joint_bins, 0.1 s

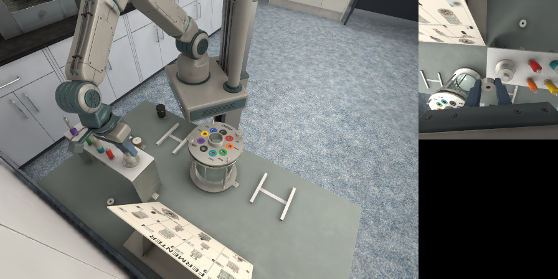R joints -27 39 27 88 -6 65 9, 409 403 305, -23 2 -97, 67 -72 -17, 26. Torso joints 590. Base. Camera 343 852 840, -26 -58 -77, -93 38 3

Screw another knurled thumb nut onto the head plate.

132 119 136 145 123 115 107 1 128 128 128 128
